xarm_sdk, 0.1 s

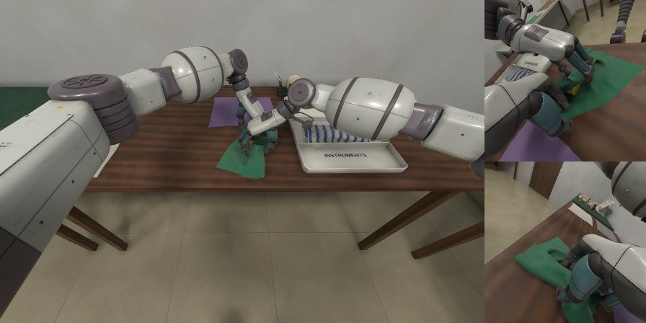R 731 -54 823, 0 7 -100, 0 100 7, 53, tips 21 21 153, 30 94 155, 6 94 155. L 849 -21 823, 8 11 -99, 57 81 13, 25, tips 21 -35 153, 30 -81 154, 6 -81 155. Base. Head 0 49. Camera 232 0 1322, 66 0 -75, 0 -100 0
right.set_servo_cartesian([730.9, -53.7, 823.4, 175.7, -0.2, -179.8])
right.set_gripper_position(375)
right.move_thumb(21.1, 21.2, 153.4)
right.move_index(30.0, 94.1, 154.7)
right.move_middle(5.8, 94.1, 155.0)
left.set_servo_cartesian([849.4, -21.4, 823.0, 172.3, 0.0, 145.1])
left.set_gripper_position(182)
left.move_thumb(21.4, -35.0, 153.5)
left.move_index(29.9, -80.6, 154.3)
left.move_middle(5.9, -81.2, 154.5)
base.move(0.0, 0.0, 0.0)
head.move(0.1, 48.6)

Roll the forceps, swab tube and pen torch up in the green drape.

right.set_servo_cartesian([731.0, -53.9, 820.3, 175.3, -0.2, -179.8])
right.set_gripper_position(387)
right.move_thumb(21.3, 19.6, 153.0)
right.move_index(30.0, 93.4, 154.7)
right.move_middle(5.8, 94.2, 154.9)
left.set_servo_cartesian([849.7, -20.7, 820.2, 172.2, 0.0, 145.1])
left.move_thumb(21.6, -35.2, 153.5)
left.move_index(29.9, -80.9, 154.4)
left.move_middle(6.0, -80.5, 154.5)
base.move(0.1, 0.0, 0.0)
head.move(0.2, 48.6)
